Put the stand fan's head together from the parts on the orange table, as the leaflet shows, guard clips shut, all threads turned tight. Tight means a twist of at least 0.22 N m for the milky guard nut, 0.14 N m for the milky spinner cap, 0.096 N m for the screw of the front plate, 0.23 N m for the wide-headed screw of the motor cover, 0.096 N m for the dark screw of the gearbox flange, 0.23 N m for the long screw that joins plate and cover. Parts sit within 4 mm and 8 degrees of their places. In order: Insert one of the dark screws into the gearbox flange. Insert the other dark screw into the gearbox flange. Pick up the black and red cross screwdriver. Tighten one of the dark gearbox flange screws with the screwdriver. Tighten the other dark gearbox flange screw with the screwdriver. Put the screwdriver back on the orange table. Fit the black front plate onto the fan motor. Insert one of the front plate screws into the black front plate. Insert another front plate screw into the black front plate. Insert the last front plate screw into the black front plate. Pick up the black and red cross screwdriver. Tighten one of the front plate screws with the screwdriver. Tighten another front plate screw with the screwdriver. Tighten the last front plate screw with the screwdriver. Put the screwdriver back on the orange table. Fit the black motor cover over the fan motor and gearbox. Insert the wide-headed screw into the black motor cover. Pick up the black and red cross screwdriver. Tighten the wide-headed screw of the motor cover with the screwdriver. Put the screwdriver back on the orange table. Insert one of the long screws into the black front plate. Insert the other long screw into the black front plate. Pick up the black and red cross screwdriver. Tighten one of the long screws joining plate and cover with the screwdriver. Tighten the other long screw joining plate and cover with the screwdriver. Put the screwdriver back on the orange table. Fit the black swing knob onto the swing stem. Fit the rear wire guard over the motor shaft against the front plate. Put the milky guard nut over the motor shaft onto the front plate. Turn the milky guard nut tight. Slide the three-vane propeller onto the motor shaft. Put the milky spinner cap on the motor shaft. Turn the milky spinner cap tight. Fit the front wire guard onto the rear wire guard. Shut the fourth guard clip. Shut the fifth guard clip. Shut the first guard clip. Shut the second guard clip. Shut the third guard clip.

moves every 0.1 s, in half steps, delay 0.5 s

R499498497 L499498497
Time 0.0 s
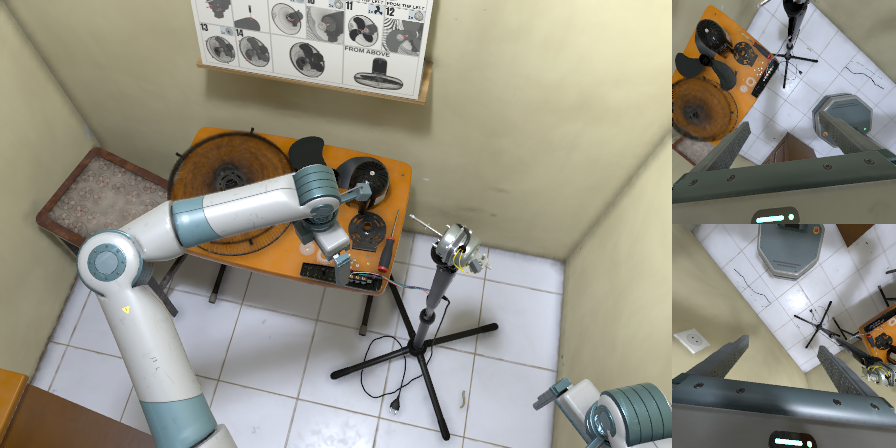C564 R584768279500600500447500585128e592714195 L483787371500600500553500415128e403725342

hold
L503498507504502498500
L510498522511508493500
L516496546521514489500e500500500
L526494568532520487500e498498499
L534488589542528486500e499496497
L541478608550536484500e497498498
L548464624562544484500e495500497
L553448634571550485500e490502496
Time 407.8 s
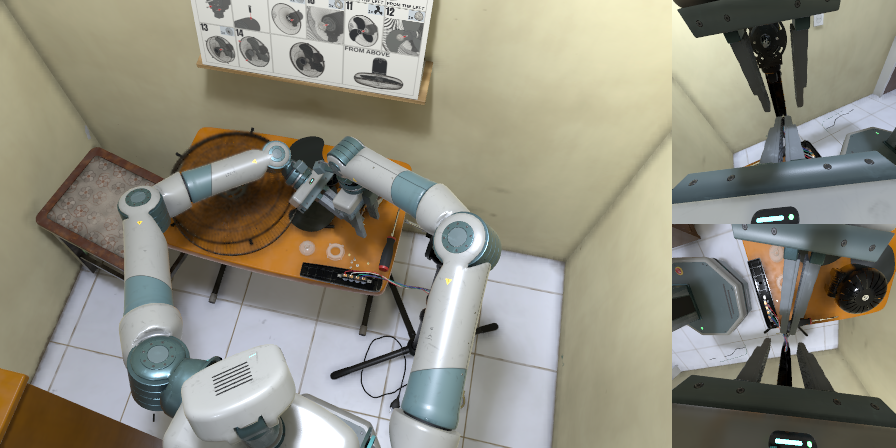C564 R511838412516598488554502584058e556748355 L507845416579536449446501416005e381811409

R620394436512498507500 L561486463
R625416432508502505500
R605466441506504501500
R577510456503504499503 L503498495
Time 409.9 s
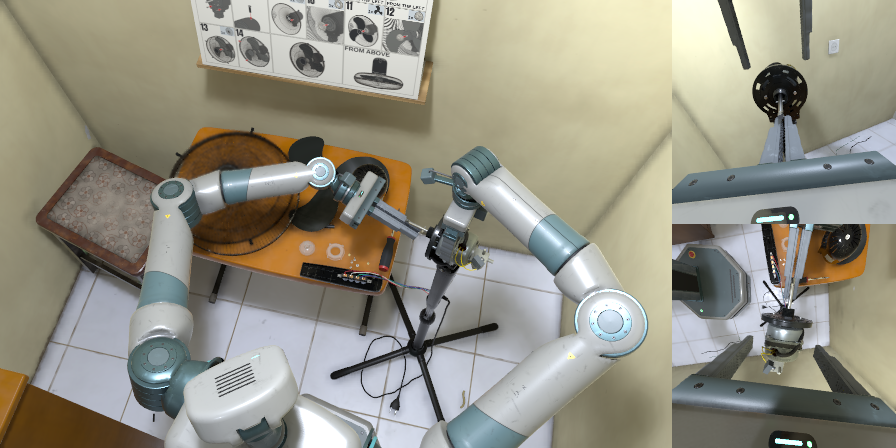C564 R555807391503600500550499587113e597735317 L536829401584525452450501413005e397810412

R499540497e504518509 L513498491
R501558498499502502500e505524510 L520498487
R502564497e507530511 L521498485
R502566497 L521498485
R502562497 L518498486
R499546497 L515498488500500500500
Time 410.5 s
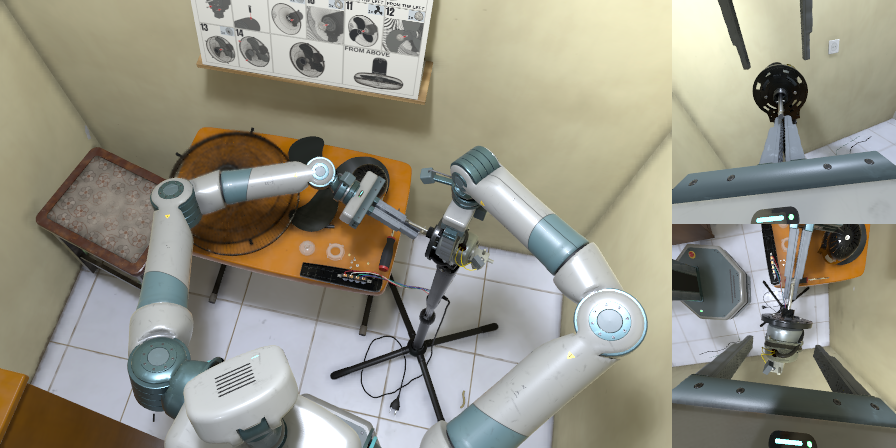C564 R555808391503600500550499587113e597736318 L536829401584525452450501413005e397810412

hold
R498508499
hold
hold
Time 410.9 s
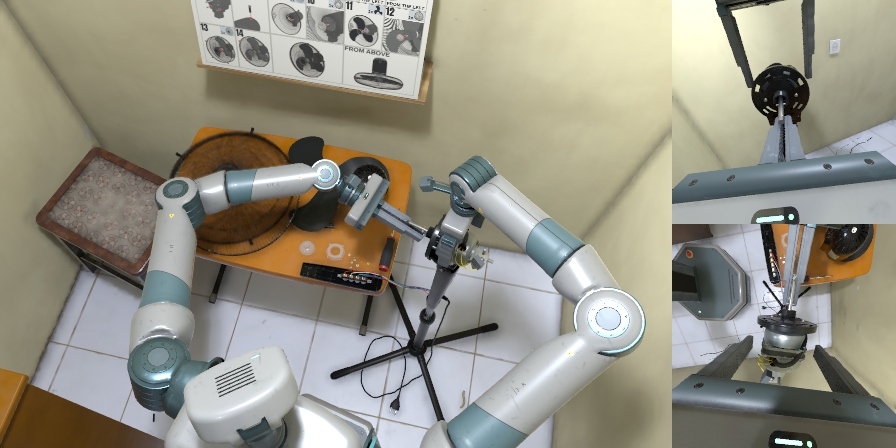C564 R555818391502600499550500586113e598741319 L540829400584525452450501413005e400810413

R499498497500500500460
R499498497500500500460
R499498497500500500460
R499498497500500500490
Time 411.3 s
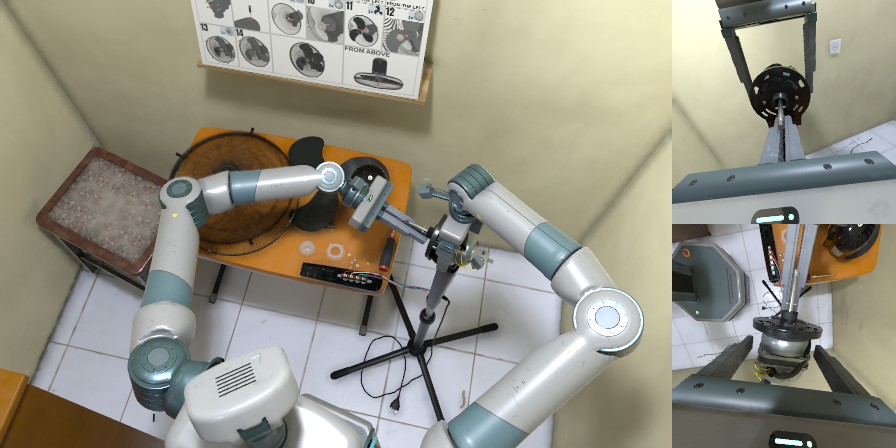C564 R555823391502600499550500586113e599742320 L541829398584525452450501413005e401810413

R499498497500500500490
R499498497500500500490
hold
hold
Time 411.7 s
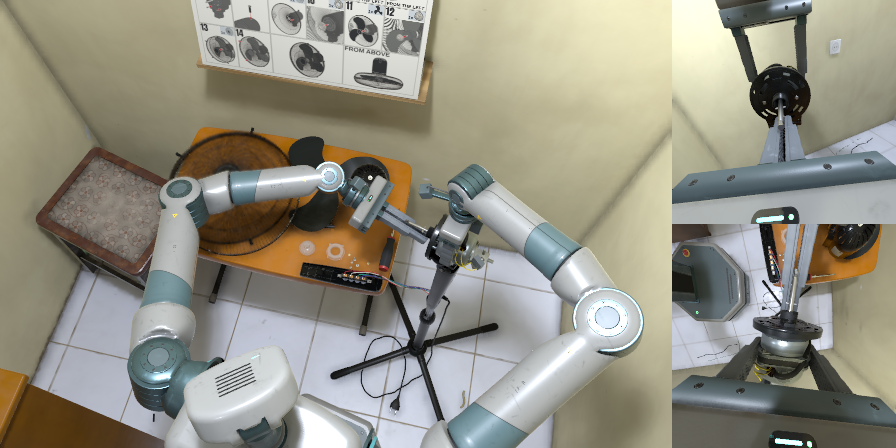C564 R555823391502600499550500586082e599743320 L541829399584525452450501413005e401810413

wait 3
L502498497
L506496494
hold
L505498496
L502498497
hold
hold
L502498497
L504498493
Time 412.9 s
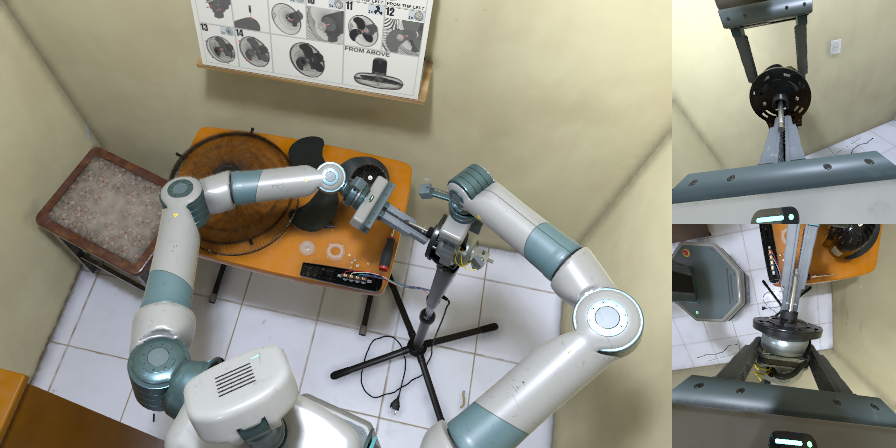C564 R555823391502600499550500586082e599743320 L542829398584525452450501413005e402810413

hold
hold
hold
hold
L502498497
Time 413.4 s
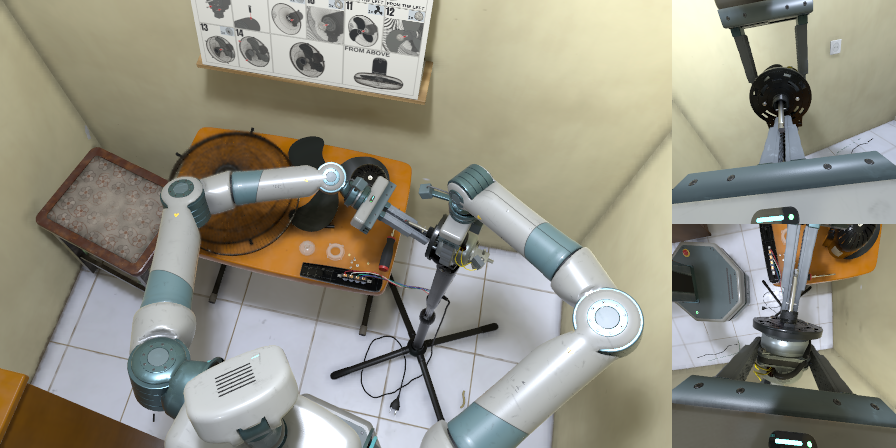C564 R555823391502600499550500586082e599743320 L543829398584525452450501413005e402810413

L506498494
hold
hold
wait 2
L503496495
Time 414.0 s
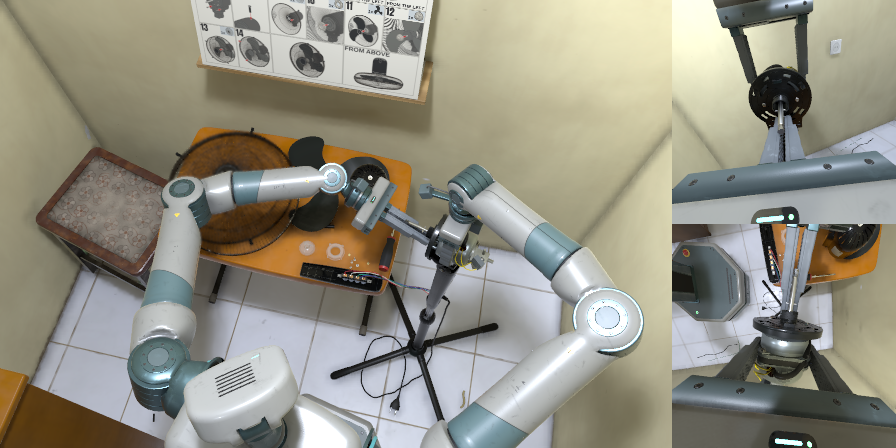C564 R555823391502600499550500586082e599743320 L543829397584525452450501413005e403810413

L506496494
hold
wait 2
L505498496500500500509
hold
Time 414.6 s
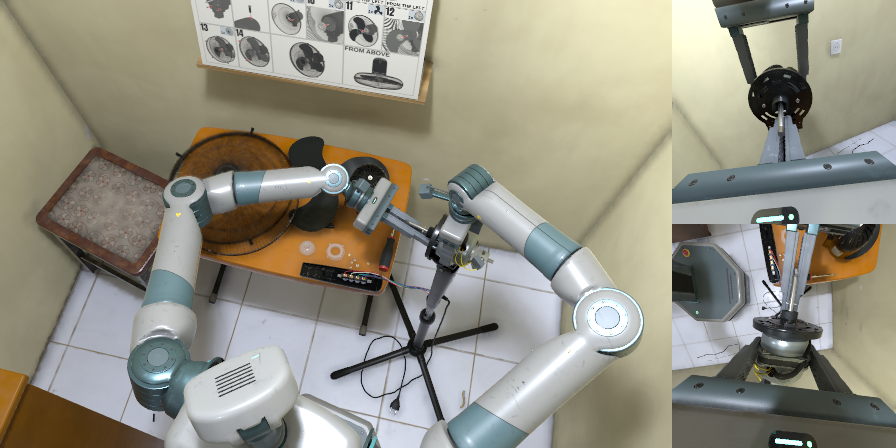C564 R555823391502600499550500586082e599743320 L544829397584525452450501413005e404809413

hold
hold
hold
L506498494
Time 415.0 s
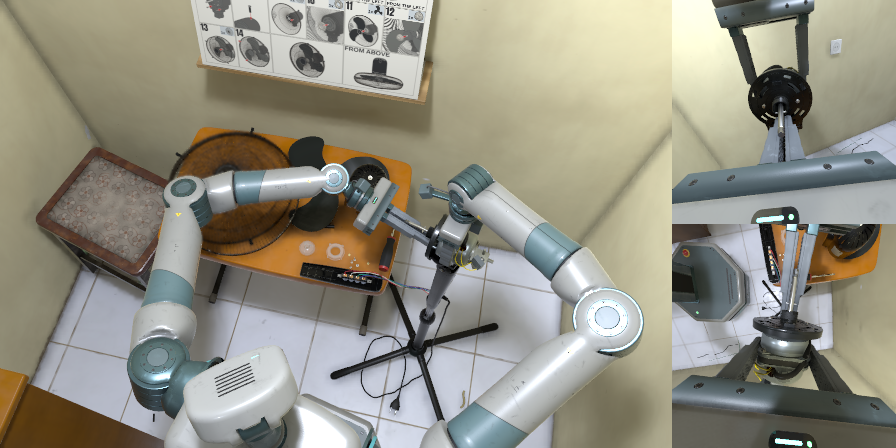C564 R555823391502600499551500586082e599743320 L544829397584526452450501413005e404809413

L509498494
hold
hold
L506498494500500500508
L505498496500500500510
L503498495500498500508
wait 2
L500498496500500500500
hold
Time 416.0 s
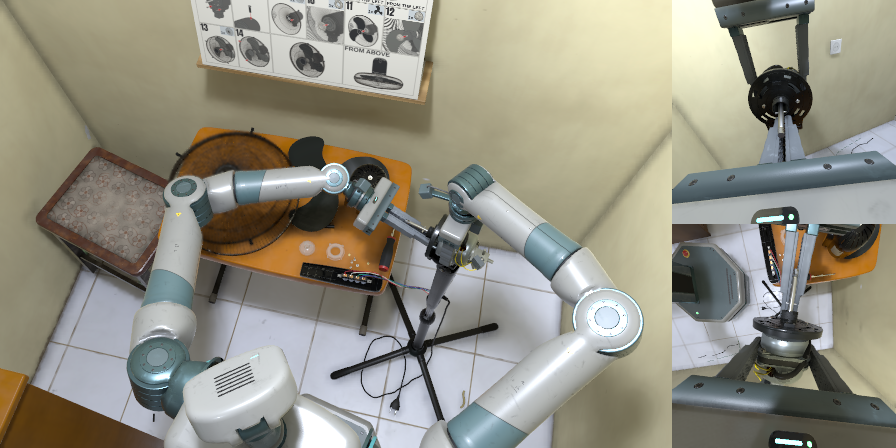C564 R555823391502600499551500586082e599743319 L544829397584526452450501413005e404809413

hold
hold
hold
hold
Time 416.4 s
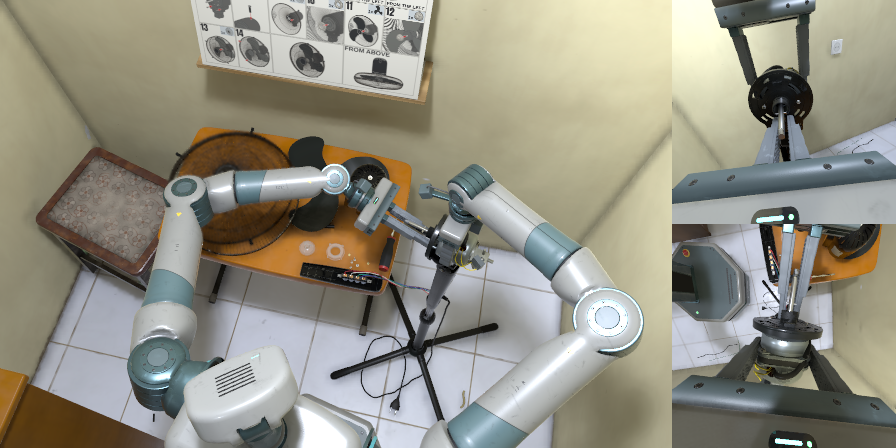C564 R555823391502600499550500586082e599743320 L544829397584526452451500413013e404809413

L496498500499500497500
L492500502499500494500
L491500504497500493500
L490498505497500493500
L491498504
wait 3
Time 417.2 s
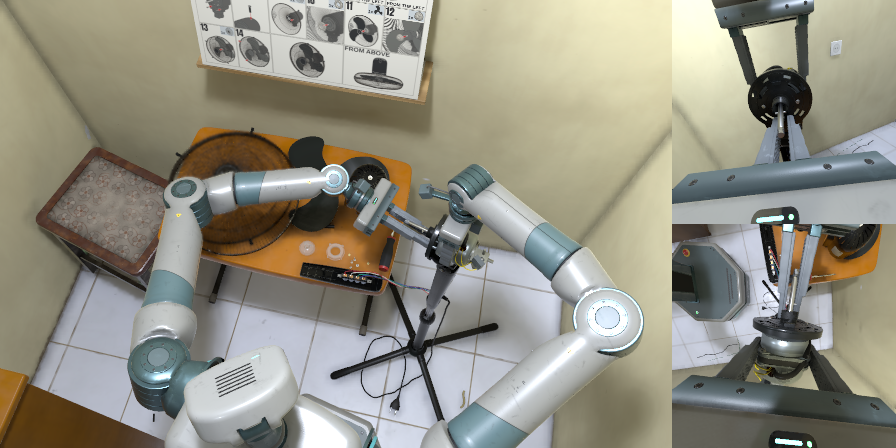C564 R555823391502600499550500586082e599743320 L544829397585524452451501413013e403811413

hold
L499498497500500500497
hold
L499498497500500500497
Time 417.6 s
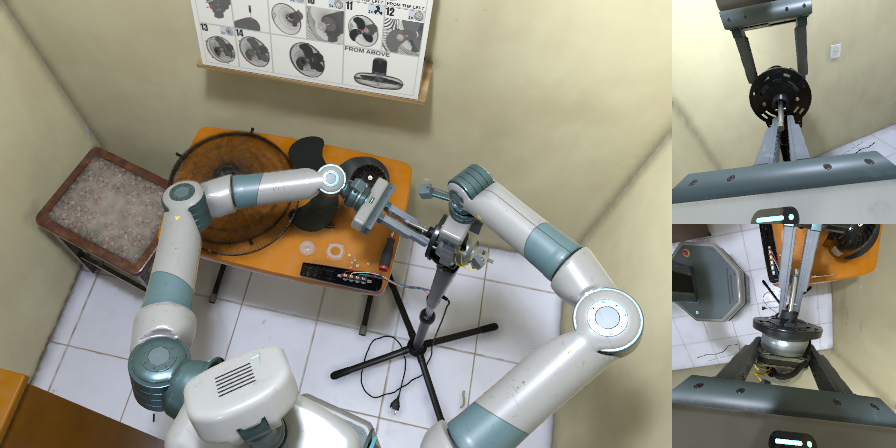C564 R555823391502600499550500586082e599743320 L543829398585522452450501413013e402813412

hold
L499498497500500500497
hold
hold
hold
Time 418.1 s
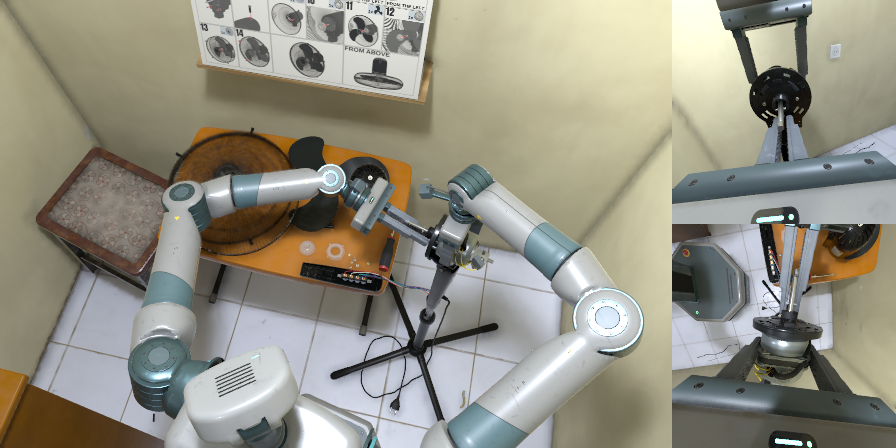C564 R555823391502600499550500586082e599743320 L543829398585522452450501413005e402813412

L502496497
L505496496
L506496494
L506498494
L506498494
hold
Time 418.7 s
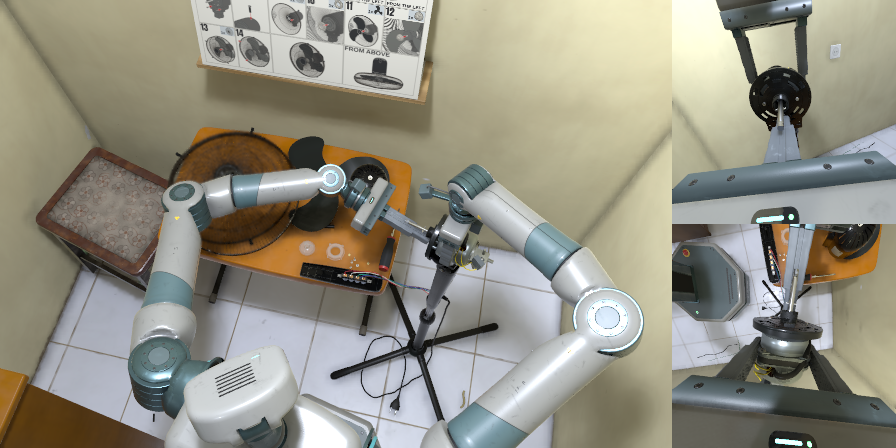C564 R555823391502600499550500586082e599743320 L543829398585522452450501413000e402813412

hold
L499498497499500497500
R498498499500500500522 L493498500496500491513
L485500505490500482500
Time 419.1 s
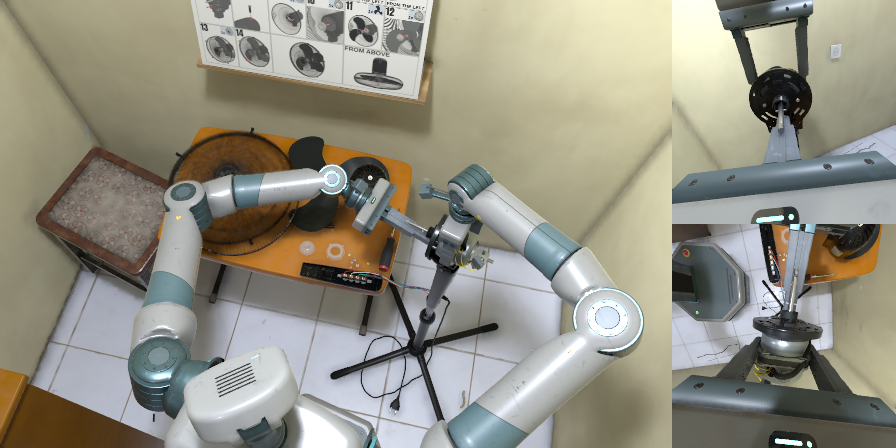C564 R555823391502600499550500586082e599743320 L544829397585522452451501413000e403813412

L478500510485500472500
L475500513482500468500
L473500514483500471500
R499498497 L479500511488500478500
L486498508
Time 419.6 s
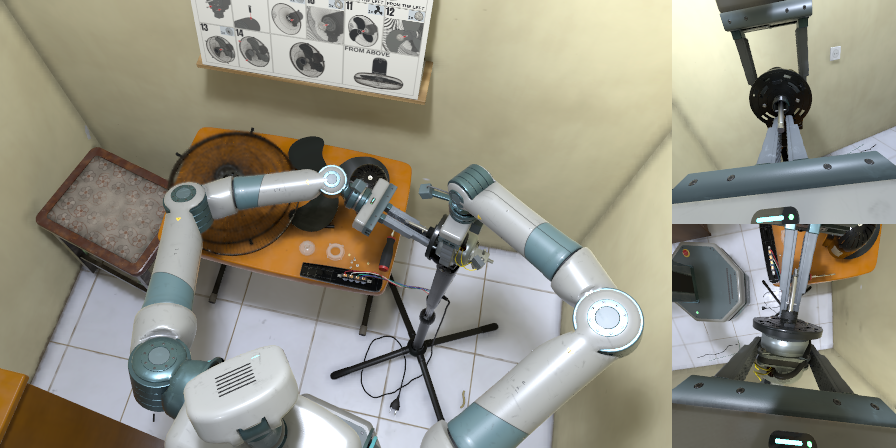C564 R555823391502600499551500586104e599743320 L543829397585518451450501413013e402816411

L492498502
hold
hold
hold
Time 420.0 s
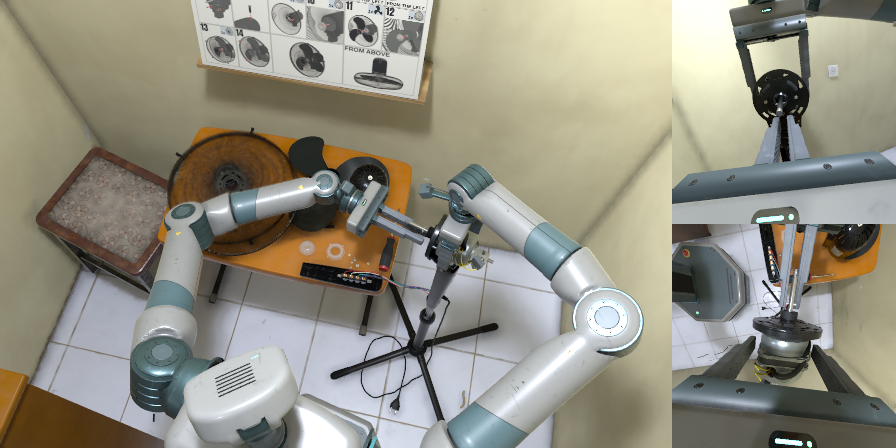C564 R555823391502600499551500586104e599743320 L539829400587500450450501413013e400830405

hold
R498460499 L474498512
R498424499 L447500528
R496392500 L425500541
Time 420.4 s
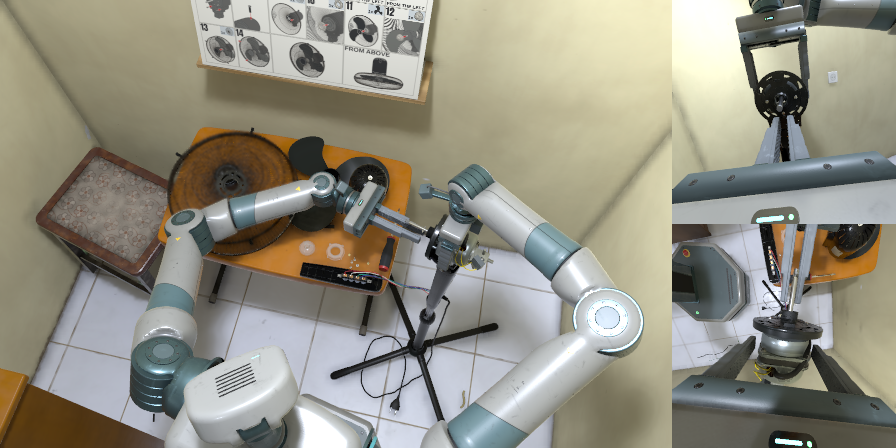C564 R555823391502600499551500586104e599743320 L538829400587497450450501413013e400832404

R496380500e478446491 L420500542
R496378500 L439498530
R497382498
R497414498 L487498506
R499450497
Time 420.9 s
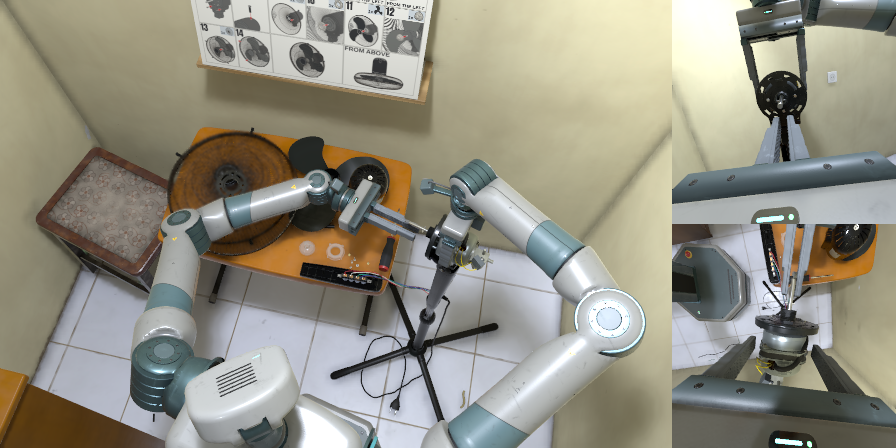C564 R555814391502600499551500586104e598739318 L533830404587497450450501413013e395831404

hold
hold
hold
hold
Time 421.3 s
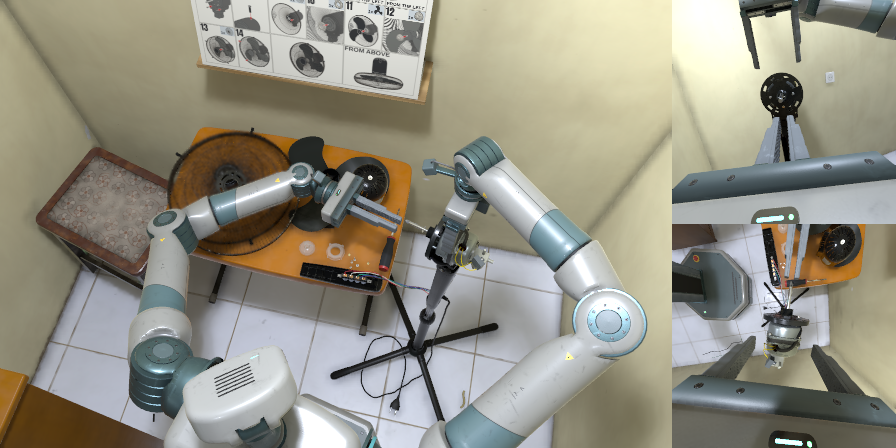C564 R554796391502600499551500586104e595731316 L525830408587497450450501413013e390830403

B499504497
B497516489
B494532478
B492542472
B492543472
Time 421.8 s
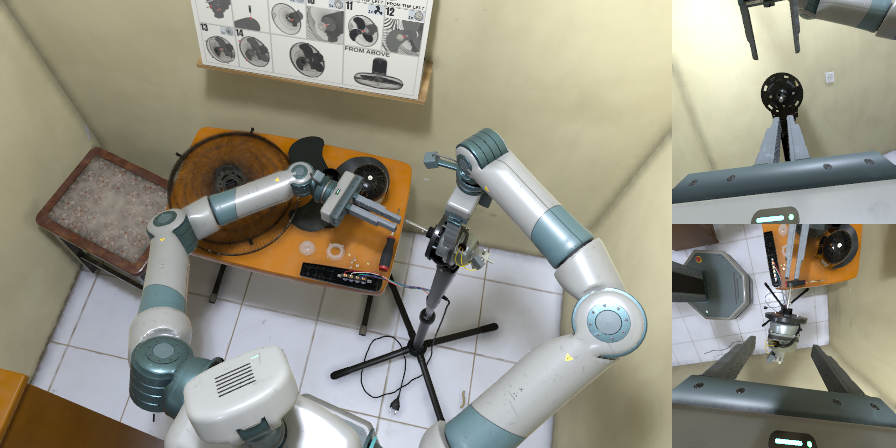C564 R555794391502600499551500586104e594730316 L525830408587497450450501413013e390830403

B494535478
B497519487
hold
L511500493
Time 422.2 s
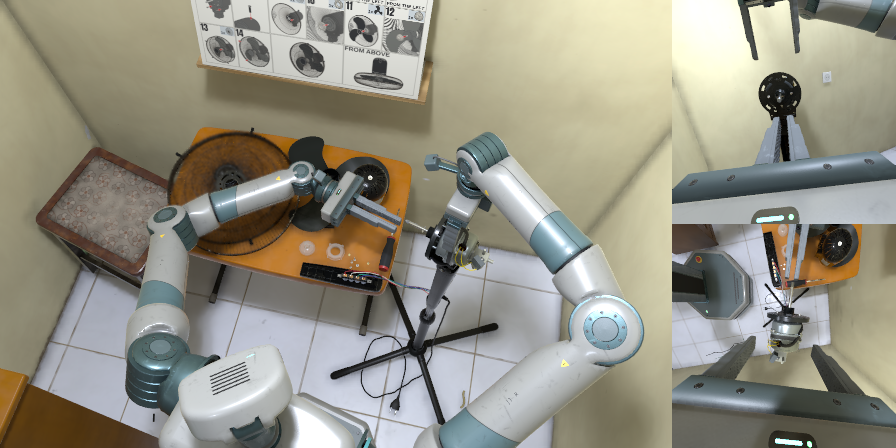C564 R552794388501600499554500584104e585730311 L523830407584497446446501416013e386830409

hold
hold
hold
hold
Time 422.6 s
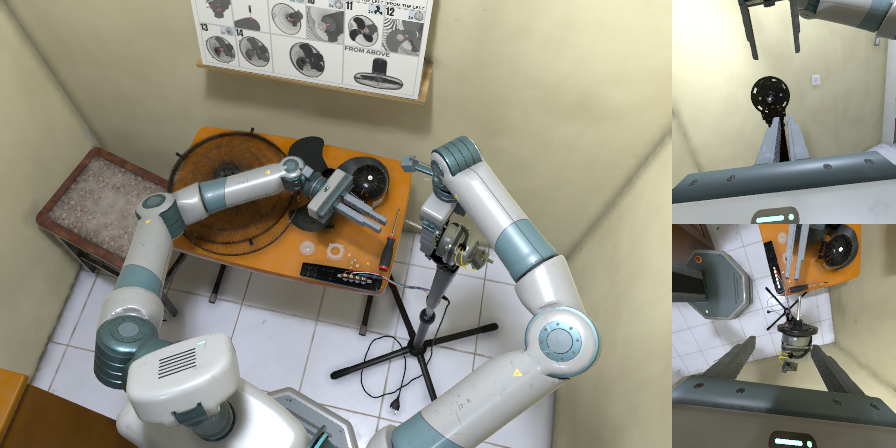C564 R544793387502600499559500581104e577730308 L516830407581496442442501419013e383830415

hold
hold
hold
hold
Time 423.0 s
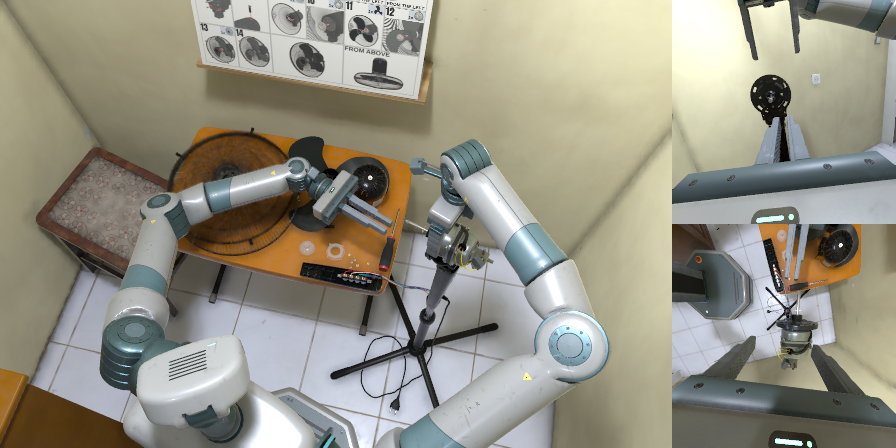C564 R546794386502600499559500581104e578730308 L519830406581497442442501419013e384830415

hold
R470526514513466499492 L453508480495504511507
R440554531525434497483 L407518463489510521515
R414576543535406496500 L367524448485514531500
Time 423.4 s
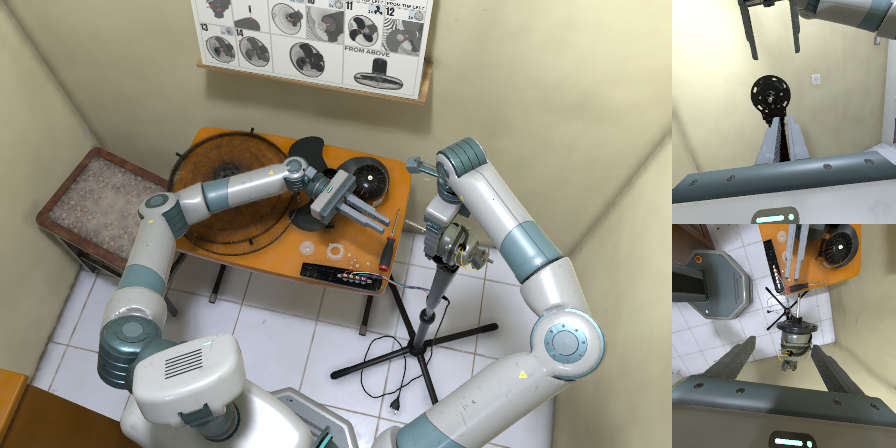C564 R546794386502600499559500581104e578730308 L518830406581497442442501418013e383830415

R399580548541396495491e520560522 L350524442483514534511
R396584550544396494500e520564522 L347514440487514536500
R396586550546398494490 L347502440490512539511
R394588552549402493500 L353478444497510538500
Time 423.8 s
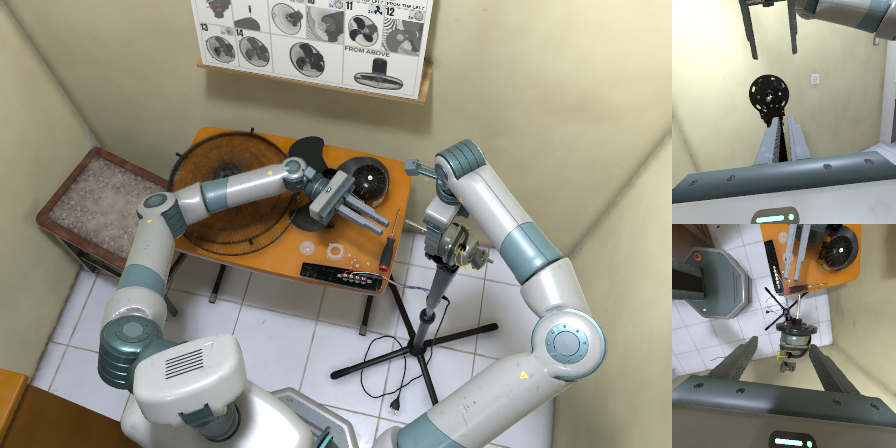C564 R543797388502600504547496588087e579732309 L513831404581499441441496419028e378829415

R395588555552406492487 L364452450506504536500
R396592558555412492500 L384420459518500532500
R395598562558420494486 L409400469526496526500
R398606566560434498500e509632534 L443418478523496517500
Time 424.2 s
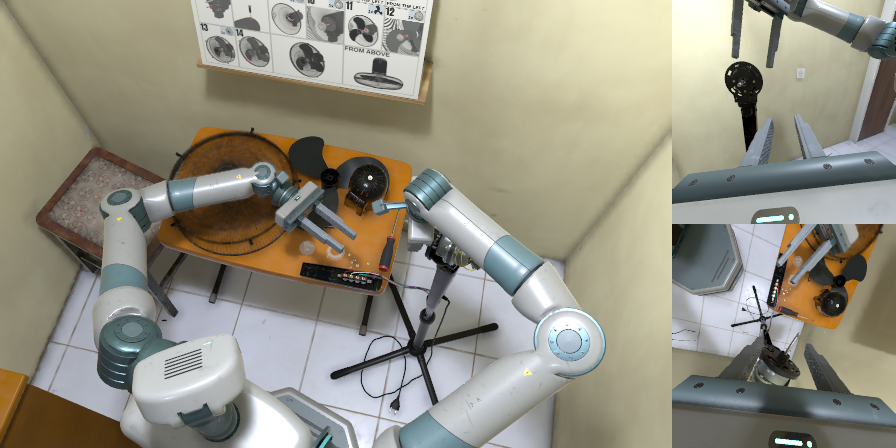C564 R527811397498597526494474596068e582741312 L490834396576510435438479424050e358820414

R406614571560450502483 L470450488515498510503
R424622577553478510500
R446626582543508518492
R475622581528544531500 L499496497
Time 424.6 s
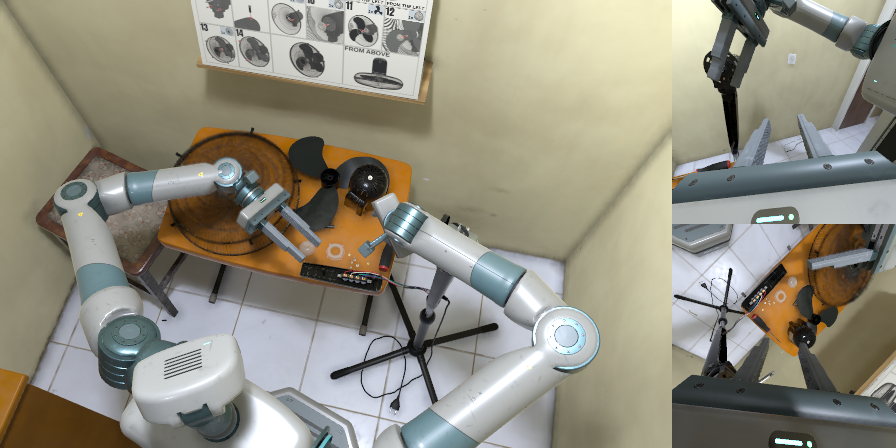C564 R511825406484586548449451571041e584756317 L470824390572527437443473423050e339802411

R501612574512572541497
R525596563500592549500 L500496496
R539584550490600553500e429660515
R548572540485604554500e427630518
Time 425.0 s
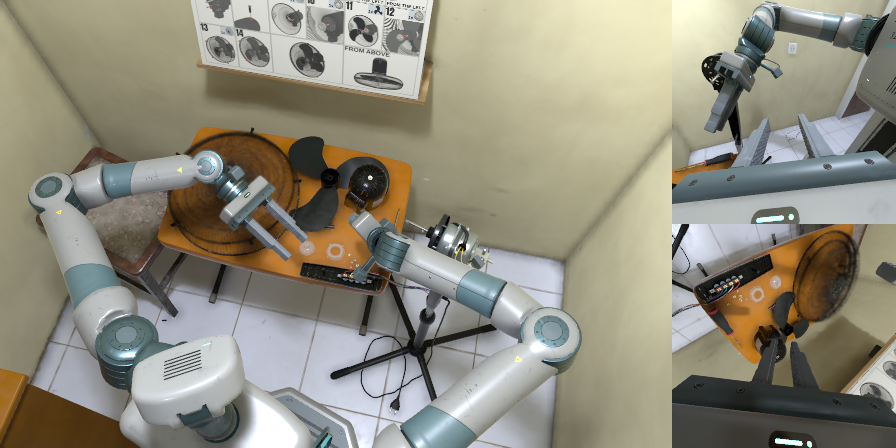C564 R498844419472569566440433544016e584782323 L466818389572534440445476420053e335796409

R552564530483604553500e425606522
R553556521483604553500e423590525
R553550514482604552500
R552546507483604550500
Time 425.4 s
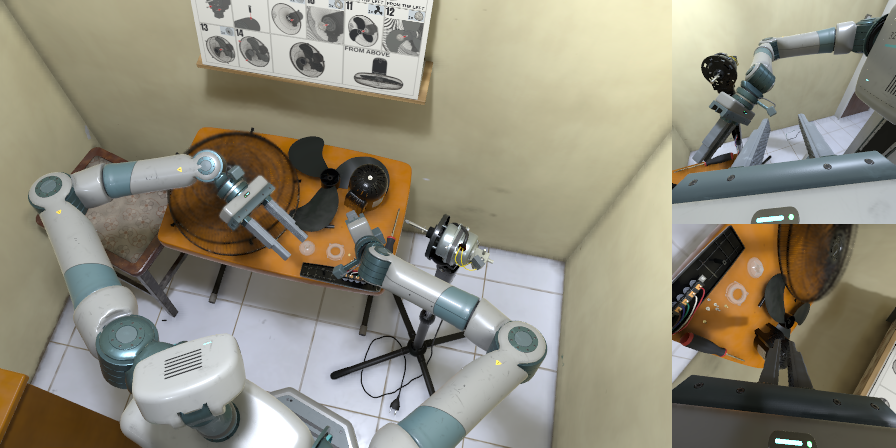C564 R499860430486562577478422559013e575813325 L466818388572534439444476421053e335796409

R551544501481604549500e425546533
R548542495482602548500e437516541
R546538491483602546500e451486548
R544534490483602542500e463462552
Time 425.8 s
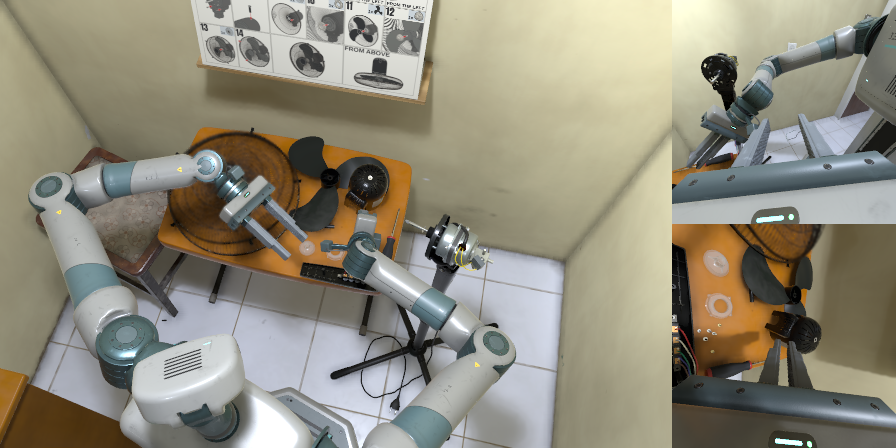C564 R507870434509569572535430562013e564828329 L466818388572534439444476421053e335796409

R543530487483602542500e463466548
R541528488482600541500e465464544
R537526486483596539500e465474537
R526516488488570528500
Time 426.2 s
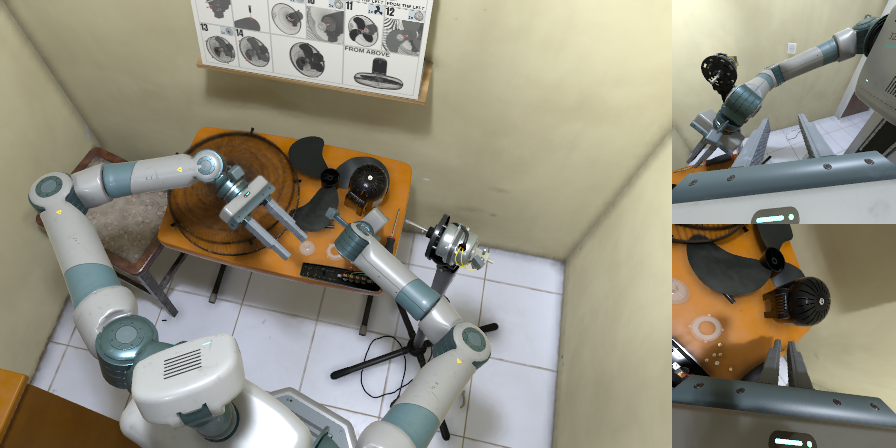C564 R514877435524580555580451536013e554832334 L466818388572534439444476421053e335796409

hold
R506502494
R502498497501506503500
hold
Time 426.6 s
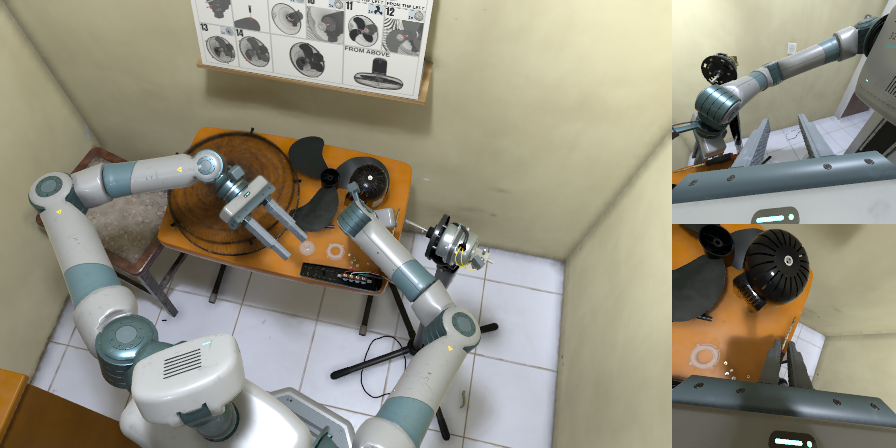C564 R521882433529590532596473490013e549827341 L466818388572534439444476421053e335796409

hold
hold
hold
hold
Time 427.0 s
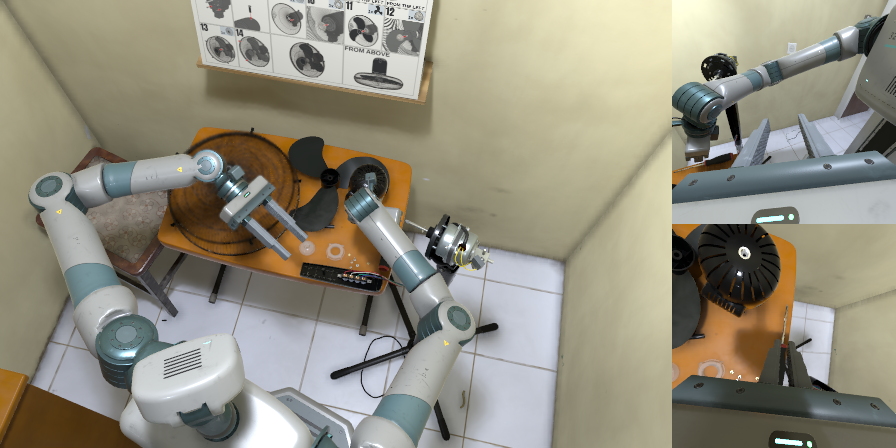C564 R523883432528593524594479474013e547826343 L466818388572534439444476421053e335796409

R501498498
L502498497
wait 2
Re494508499
Re480528497
Re468546492
Re457556490
Re453558489
R504498498e450556490
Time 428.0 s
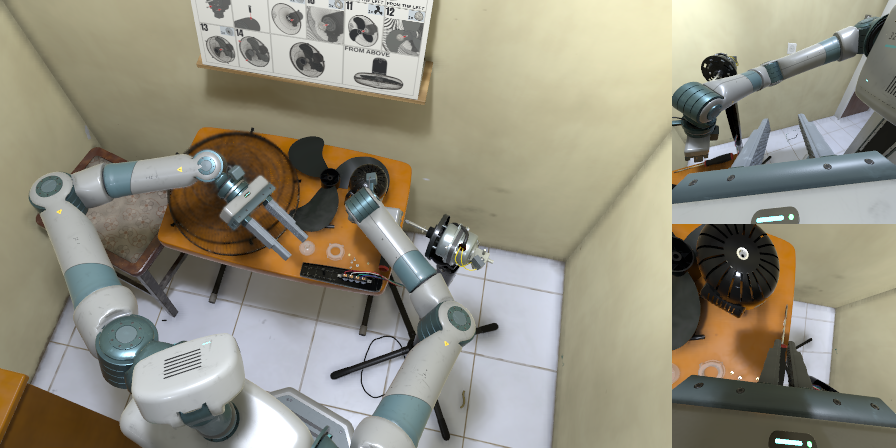C564 R523883432527593524594479473013e547826343 L466818388572534439444476421053e335796409

Re450550493
hold
hold
R502498497
